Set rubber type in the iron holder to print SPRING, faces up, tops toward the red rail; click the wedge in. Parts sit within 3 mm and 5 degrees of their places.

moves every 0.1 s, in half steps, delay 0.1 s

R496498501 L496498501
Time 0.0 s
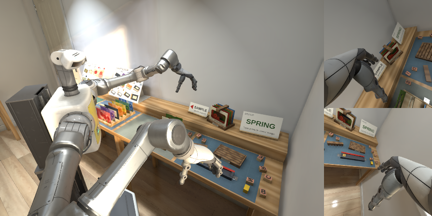C527 R527609347500600500595500533104t509490633i525612635m507613635r489613631e441588283 L536589495500600500405500468104t509510633i525388635m506387635r489387631e457576547

R496494501 L496496501
R498486501e503484501 L496488501e503490497
R498474501e503472501 L498476501e503478497
R496464501e502460499 L496464501e503466497
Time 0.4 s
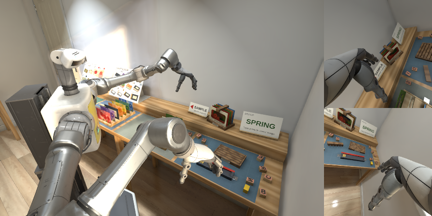C527 R527606347500600500595500533104t509490633i525612635m507613635r489613631e441586283 L536586495500600500405500468104t509510633i525388635m506387635r489387631e457573546

R496456501e502454499 L496456501e500460500
R496444501e504448500 L496446501e501450497
R496442501e505448502 L496444501e504450494
R496446501e504448500 L496446501e503454497
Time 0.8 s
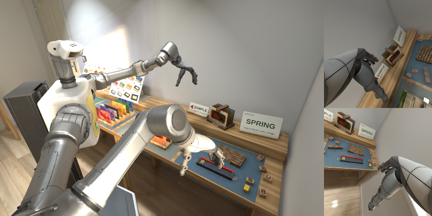C527 R527597347500600500595500532104t509490633i525612635m507613635r489613631e441579283 L536577495500600500405500468104t509510633i525388635m506387635r489387631e457566546

R498452501e503450501 L498452501e503454497
R496452501e503450501 L498452501e503454497
R496452501e503450501 L496452501e503454497
R496452501e502450499 L496454501e502456499
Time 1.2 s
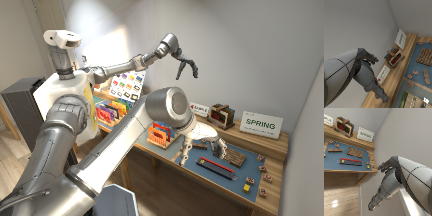C527 R527585347500600500595500532104t509490633i525612635m507613635r489613631e441566283 L536565494500600500405500468104t509510633i525388635m506387635r489387631e457553546

R496452501e503450501 L496452501e500456500
R496452501e503450501 L496452501e503454497
R496452501e503450501 L496452501e503454497
R496452501e503448501 L496452501e503454497
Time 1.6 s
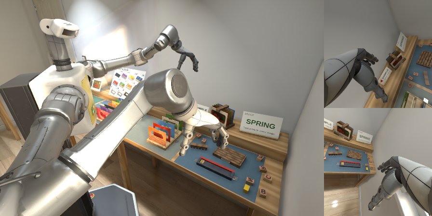C527 R527577347500600500595500532104t509490633i525612635m507613635r489613631e441559283 L536557495500600500405500468104t509510633i525388635m506387635r489387631e457546546

R496452501e503450501 L496452501e503456497
R496452501e503450501 L496454501e503456497
R498452501e503450501 L496454501e503454497
R498454501e503450501 L497456503e502456499
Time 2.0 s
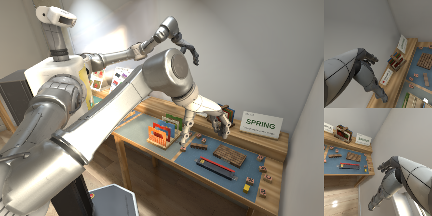C527 R527566347500600500595500533104t509490633i525612635m507613635r489613631e441546283 L536546494500600500405500468104t509510633i525388635m506387635r489387631e457534546

R496462501e500454500 L496462501e502460499
R496474501e500466500 L496474501e503474497
R496486501e500482500 Le503492497
hold
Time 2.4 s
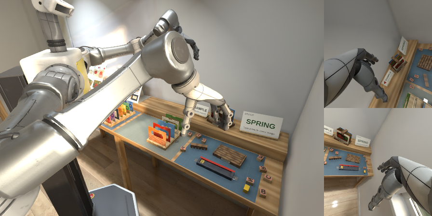C527 R527561347500600500595500533104t509490633i525612635m507613635r489613631e441540283 L536541494500600500405500468104t509510633i525388635m506387635r489387631e457528546

hold
hold
hold
hold
B500499503
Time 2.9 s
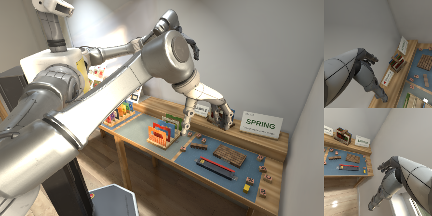C527 R527560347500600500595500533104t509490633i525612635m507613635r489613631e441540282 L536541494500600500405500468104t509510633i525388635m506387635r489387631e457528546

R496498501 B499496510
B498491518
B497487527
B496483536
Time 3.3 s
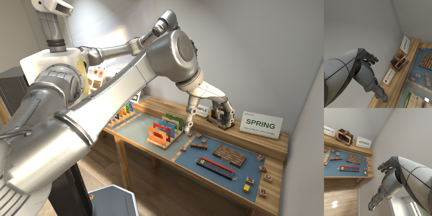C527 R530560351500600500593500536104t509490633i525612635m507613635r489613631e445540282 L534541498500600500407500464104t509510633i525388635m506387635r489387631e454528547

B496480544
B496476552
B495473559
B494470565
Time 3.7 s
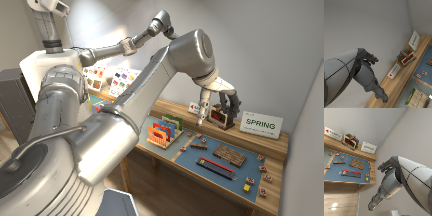C527 R542561365500600500586500551104t509490633i525612635m507613635r489613631e471540285 L522541511500600500414500449104t509510633i525388635m506387635r489387631e434528546

B494467570
B494465575
B494464579
B494462582
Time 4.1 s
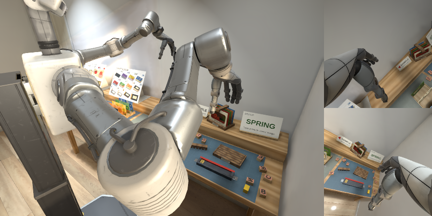C527 R553560384500600500575500566104t509490633i525612635m507613635r489613631e494540291 L505540524500600500425500434104t509510633i525388635m506387635r489387631e416528543

B494461583
B493461583
B493462583
B494462583
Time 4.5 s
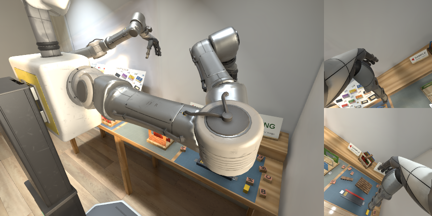C527 R562561416500600500554500584104t509490633i525612635m507613635r489613631e534540312 L478541537500600500446500416104t509510633i525388635m506387635r489387631e383528529

B494463580
B494464577
B494467572
B495469567
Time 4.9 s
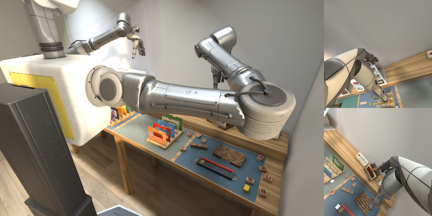C527 R562561443500600500534500594104t509490633i525612635m507613635r489613631e559540336 L453541542500600500466500406104t509510633i525388635m506387635r489387631e363528512

B495472561
B495475555
B495478547
B496482539
